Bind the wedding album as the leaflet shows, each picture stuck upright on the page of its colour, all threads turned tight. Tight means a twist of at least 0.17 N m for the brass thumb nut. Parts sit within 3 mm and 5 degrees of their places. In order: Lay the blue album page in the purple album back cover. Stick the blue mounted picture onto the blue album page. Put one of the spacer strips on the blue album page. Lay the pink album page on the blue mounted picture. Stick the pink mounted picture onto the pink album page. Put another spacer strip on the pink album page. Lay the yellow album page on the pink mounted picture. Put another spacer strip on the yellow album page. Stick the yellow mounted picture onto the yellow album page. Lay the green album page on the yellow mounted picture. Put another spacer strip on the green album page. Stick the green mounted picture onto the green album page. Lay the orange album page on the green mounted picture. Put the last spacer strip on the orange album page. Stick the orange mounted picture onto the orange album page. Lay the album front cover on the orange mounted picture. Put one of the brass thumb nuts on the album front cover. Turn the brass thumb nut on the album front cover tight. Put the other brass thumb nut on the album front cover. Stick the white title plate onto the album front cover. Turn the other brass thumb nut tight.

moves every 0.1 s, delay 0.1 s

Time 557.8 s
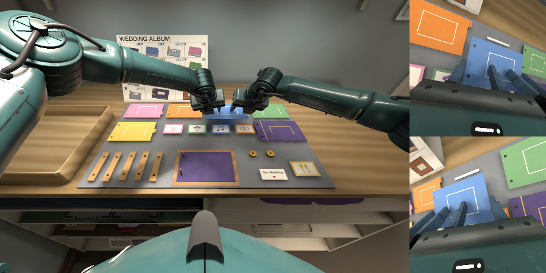C544 R532594381485580557598519499051e598546301 L506593381516580558598481500051e441518310 E500544

R481501451e510500493 L493501450
R481501451e509498494 L493501450
R480501451e506500496 L493501450
R480501451e503502498 L493501451
R481501452 L494501452
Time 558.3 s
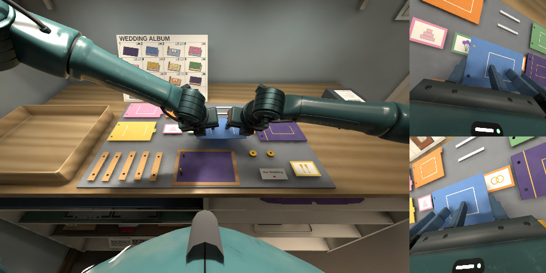C544 R525594355485580557598519499051e604545297 L499593354515580558598481501051e430508305 E500544

R481502454500498502500 L494501454e489494495
R483501460 L496500461e492495496
R485500467 L498500468e494498497
R487500477 L501499477e496499498
R489500486 L503499486500501497500e498501500
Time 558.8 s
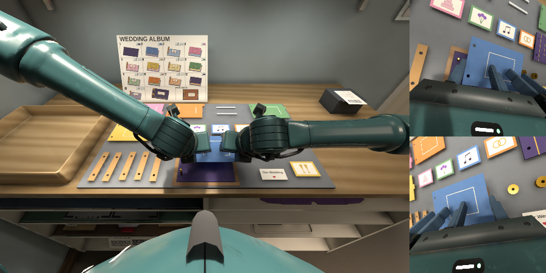C544 R519595332485580557598519500051e602547297 L493595332515580558598481501051e425505303 E500544

R492499492 L505499493
L506499497
hold
hold
R493499499
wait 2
R487501494 L501500495
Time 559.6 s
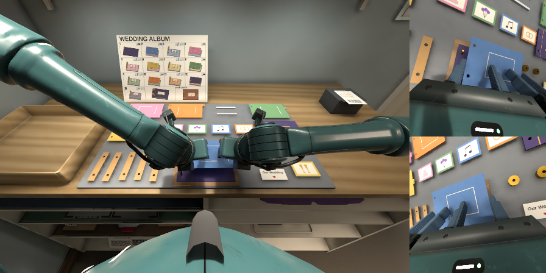C544 R518596329485581557598519500051e601547298 L492595328515580558598481501051e424505302 E500544

R481503490500499502500 L495502491500502498500
R480504490 L494503490
R483505492500499503500 L496504492500502497500
R487505495 L501505495
R491505497 L505505498
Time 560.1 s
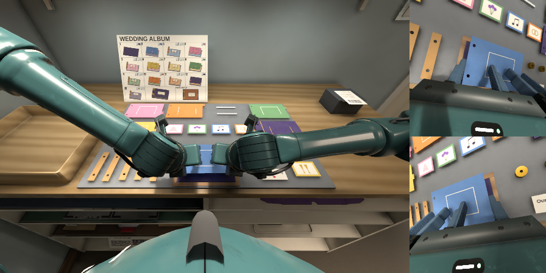C544 R513598325486581557598518499051e596550301 L487597325515580558598482501051e420506302 E500544

R493504499 L507504499
R493503499 L507503500
R493502499 Le497507502
L507500499
L507499499
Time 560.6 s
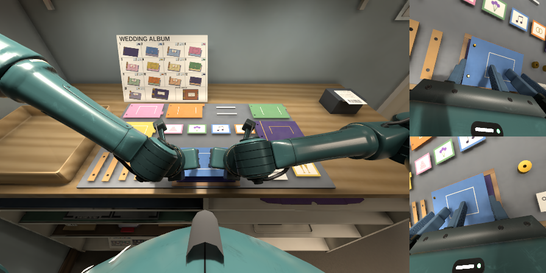C544 R513600325485581557598518499052e595552301 L486599325515581557598482501051e419509303 E500544

hold
hold
R493502499 L507502500
R494505499 L507505499
R494507499 L506507499
R495507499 L505507499e494515504
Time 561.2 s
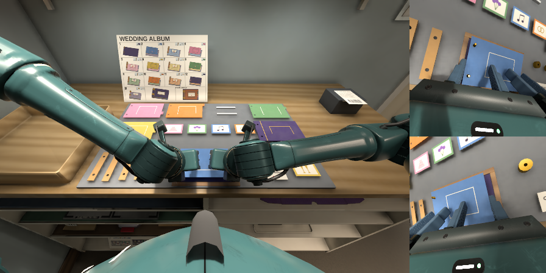C544 R513602325485581557598519499051e595552301 L486601324515581557598481501051e419511304 E500544

R498505499 L502504500e489515502
R501501500 L499501500e487510499
R504499500 L497500500e489505498
R505498500 L495499500
R503494500 L496493500
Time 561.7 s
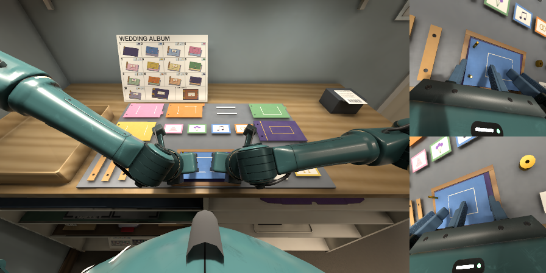C544 R513604324483580557598521500050e597554300 L485603324517580557598480499050e415516304 E500544

R501488501 L499487500
R501479504499500499500e500483503 L499478500
R501475510496500498500 L497473500498500501500
R500482523491499497500 L490483501492501503500
R500494535486498496532 L482497503487502505481
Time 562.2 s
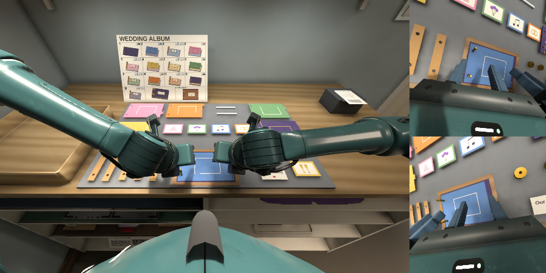C544 R514595327484582555598519500050e598547300 L484594324517581556598480499050e411509300 E500544

R501501540484498496500 L479503504484501505500
R501503541484499495500 L478504502483501505500e483502491
R501503540485499495500 L478504502484502505500e484507494
R501503540485498495500 L478505502484502506500
R502503540485498495500 L478504502484502506500
